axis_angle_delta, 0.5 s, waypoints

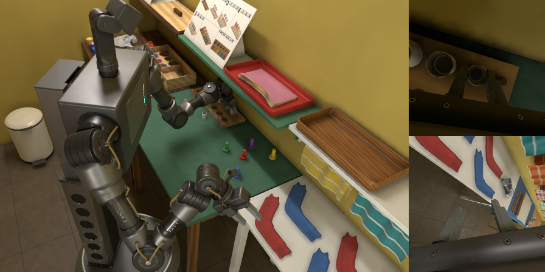R 548 -251 270, 69 -6 -72, 72 -6 69, 50. L 471 636 42, 33 26 -91, 63 -78 0, 31. Base. Camera 435 -893 1155, -6 75 -66, 99 12 5

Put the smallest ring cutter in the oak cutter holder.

right position: 0.0 0.0 0.0
left position: -0.1 -0.1 0.8; rotation: 0.57 0.35 -0.74 0.3; gripper: 4.6
base: 0.0 0.0 -0.1
